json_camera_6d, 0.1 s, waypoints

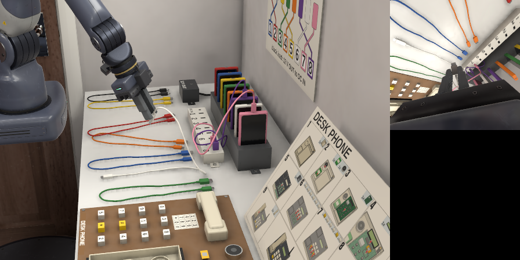R -116 -45 1421, 42 81 41, 40 -57 72, 15. Base. Camera 1535, -1 -90 -44
{"arm": {"position": [-0.116, -0.045, 1.421], "rotation": [-0.818, 0.139, 0.558, 0.396, -0.568, 0.721], "gripper": 0.015}, "base": [0.000, 0.000, 0.000]}

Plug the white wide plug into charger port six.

{"arm": {"position": [-0.093, -0.062, 1.451], "rotation": [-0.708, 0.214, 0.673, 0.470, -0.569, 0.675], "gripper": 0.000}, "base": [0.000, 0.000, 0.000]}
